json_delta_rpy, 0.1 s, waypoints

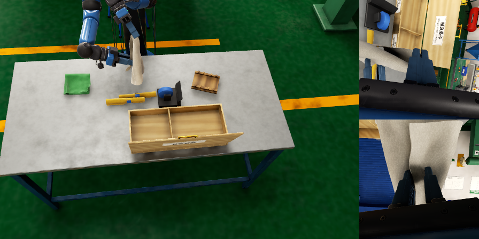R 525 -65 1090, 8 93 -37, -98 0 -20, 22. L 522 -31 1262, 65 44 -62, 71 -6 71, 2. Base. Camera 1534 -88 2312, -46 15 -88, 18 98 8

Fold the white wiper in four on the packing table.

{"right": {"position": {"x": 1.0, "y": 7.5, "z": -3.3}, "rotation": {"roll": 0.0, "pitch": 0.1, "yaw": 0.0}}, "left": {"position": {"x": -0.4, "y": 0.1, "z": 0.3}, "rotation": {"roll": -0.4, "pitch": -0.2, "yaw": -0.3}, "grip": 0.00}, "base": {"forward": 0.0, "left": -0.5, "turn_left": 0.0}}
